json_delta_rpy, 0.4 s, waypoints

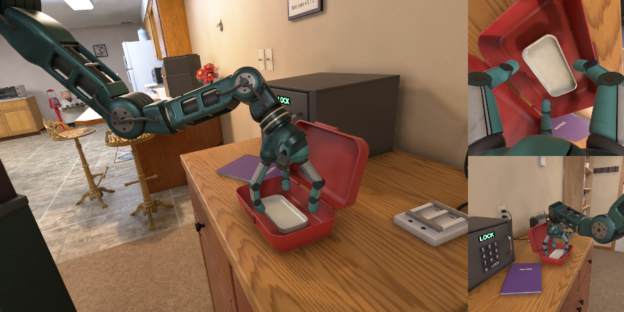R 194 -534 44, 0 0 -100, 26 97 0, 100, tips 0 -58 152, 51 29 152, -50 29 152. Camera -282 -674 338, 83 44 -36, 42 -90 -12

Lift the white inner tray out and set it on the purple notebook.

{"arm": {"position": {"x": -0.2, "y": -0.2, "z": -21.0}, "rotation": {"roll": -0.3, "pitch": -0.1, "yaw": -0.1}, "grip": 0.60, "thumb": {"thumb_x": 0.0, "thumb_y": 6.4, "thumb_z": 0.0}, "index": {"index_x": -5.5, "index_y": -3.9, "index_z": 0.0}, "middle": {"middle_x": 5.5, "middle_y": -3.8, "middle_z": 0.0}}}
